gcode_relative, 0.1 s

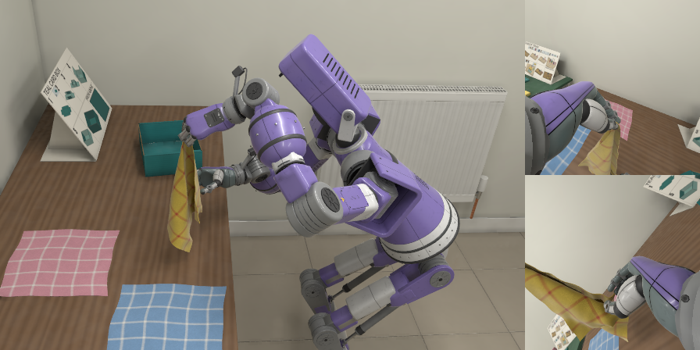R 541 34 170, 42 91 0, 91 -42 0, 20, tips 16 31 123, 21 65 124, 4 67 125, -12 69 122. L 568 119 397, 40 -59 -70, -82 -57 0, 0, tips 13 -43 124, 22 -47 125, 4 -47 124, -13 -47 122. Base. Camera 535 1331 1051, -11 -84 -54, -99 9 6

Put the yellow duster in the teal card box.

T1 G91 G1 X1.9 Y4.6 Z-0.4 A0.0 B0.0 C0.0 S26.9
T1 M100 (thumb) -0.6 -5.0 1.5
T1 M100 (index) 0.0 3.4 1.1
T1 M100 (middle) 0.0 1.8 1.3
